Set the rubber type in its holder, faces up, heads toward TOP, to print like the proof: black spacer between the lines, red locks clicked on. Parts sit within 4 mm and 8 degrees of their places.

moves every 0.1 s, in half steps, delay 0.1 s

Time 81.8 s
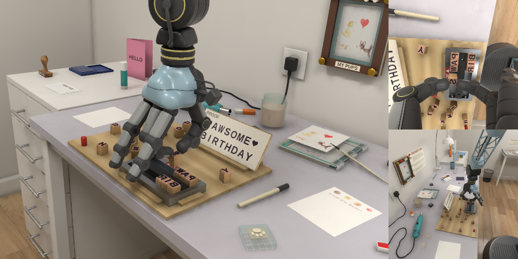C522 R497580415500600500426500433013t500480658i530614666m500516660r470611668e436413429

R500510498
R500510500
R500510500
R500510500498500500500
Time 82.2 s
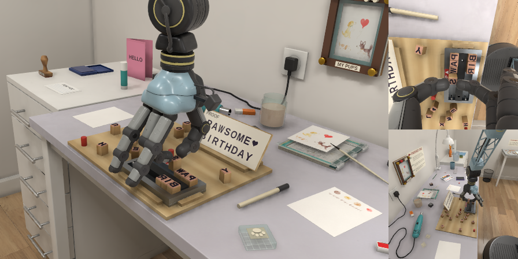C522 R497582415500600500426500433013t500480658i530614666m500516660r470611668e437415430

R500508500
R498506500
R498504498
R498506498
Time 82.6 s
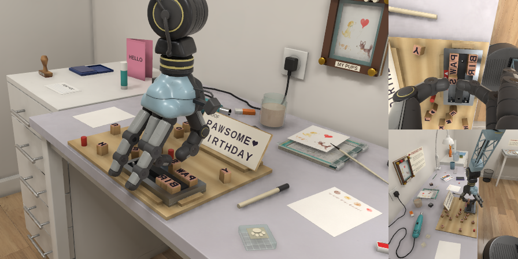C522 R497584414501600499426500433013t500480658i530614666m500516660r470611668e438416430

R500508498
R500510498
R502510498
R502510498
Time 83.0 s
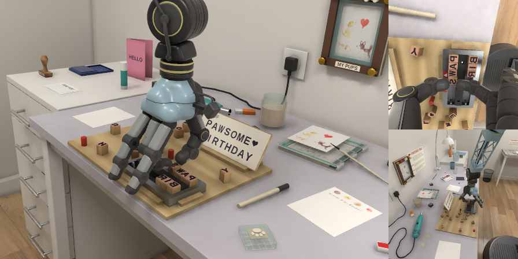C522 R497586414500600499426500433013t500480658i530614666m500516660r470611668e440417430

R502508498
R500504500
hold
hold
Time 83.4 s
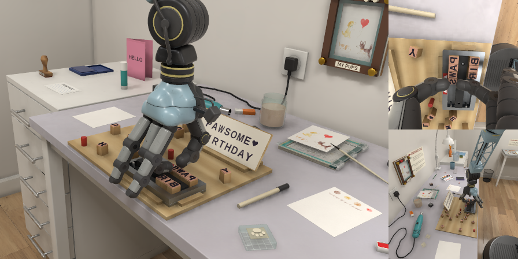C522 R497587414500600499426500433013t500480658i530614666m500516660r470611668e441417430

Rm500498500
Rt500501500i500501499m500499500
Rt500499500i500501500m500501500
Ri500501499
Ri500501499
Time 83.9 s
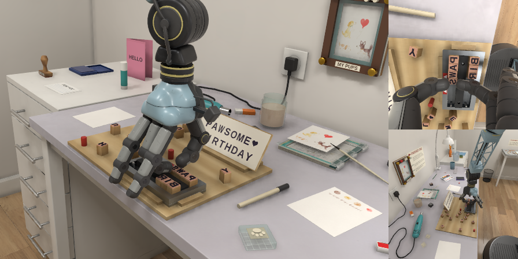C522 R497587414500600499426500433013t500480658i530613667m500516660r470611668e441417430

Rt500499500i500504497m500502500r500504497
Ri500507494r500509494
R500488500500498500500i500508493r500510492
R500468502500496500500i500507494m500501500r500508494
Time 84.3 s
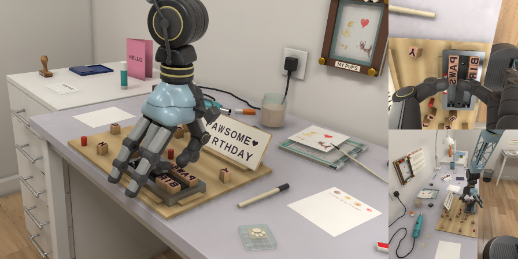C522 R497587414500600499426500433016t500479658i530618663m500518660r470618663e440417430

R500442512500480500500i500505496r500504496
R499424524500460500500
R501432539500438500500i500501499r500505496
R501456549500422502500
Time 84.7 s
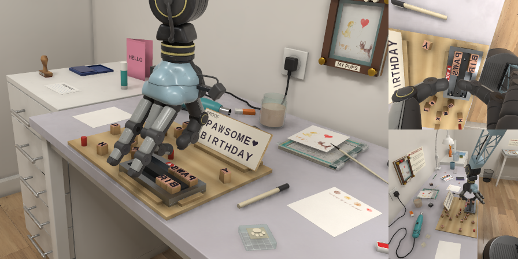C522 R497574418501600499442500419016t500479658i530624657m500519660r470620661e430408427

R502480553500412502500i500501499
R502492555500410500500r500501499
R500498555500412500500
R499500557500412500500
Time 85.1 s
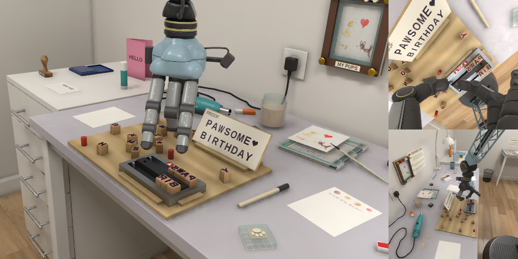C522 R498569429501600499504499400016t500479658i530625657m500519660r470625657e429406424

R500500555502410500500
R498500553502410502500e520500479
R500500555500412500500e520502483
R499500557500412500500e519504487
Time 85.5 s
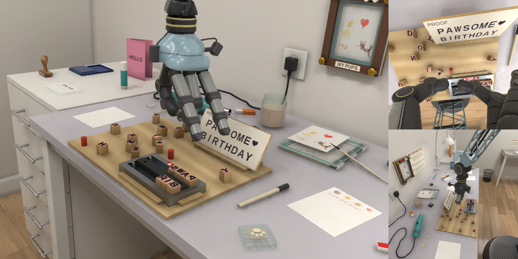C522 R497570443500600499573499431016t500479658i530625657m500519660r470625657e433407421

R500500555502412500500e520506490
R500500553502412502500
R502502555502412500500
R500506555502412500500
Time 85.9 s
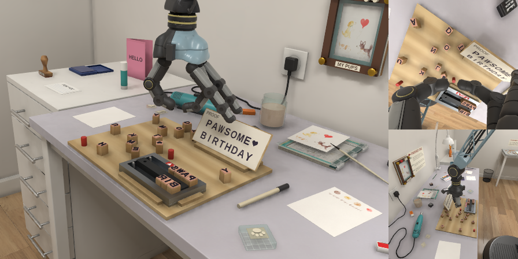C522 R498570454500600499599500484016t500479658i530625657m500519660r470625657e437408420

R500516553502412500500
R500528553500414500500
R499538545500428500500
R499544535502446500500
